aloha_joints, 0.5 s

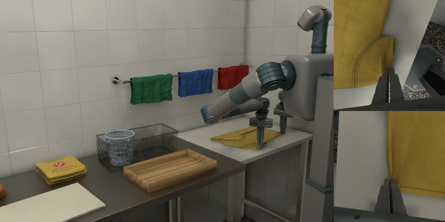R joints 39 29 -38 88 45 -104 -77, 627 -273 16, -1 0 -100, 95 32 -1, 4. L joints 54 22 -84 117 57 -97 46, 431 35 29, -1 0 -100, -70 -71 0, 4. Torso joints 885. Base. Camera -1190 1128 710, 93 -29 -24, -30 -95 -2
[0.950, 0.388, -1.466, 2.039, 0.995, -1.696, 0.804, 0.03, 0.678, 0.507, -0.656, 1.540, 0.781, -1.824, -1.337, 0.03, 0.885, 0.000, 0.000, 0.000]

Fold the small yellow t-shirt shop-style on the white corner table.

[1.050, 0.404, -1.408, 2.022, 1.151, -1.726, 0.644, 0.04, 0.765, 0.514, -0.731, 1.497, 0.854, -1.841, -1.303, 0.00, 0.885, 0.000, 0.000, -0.001]
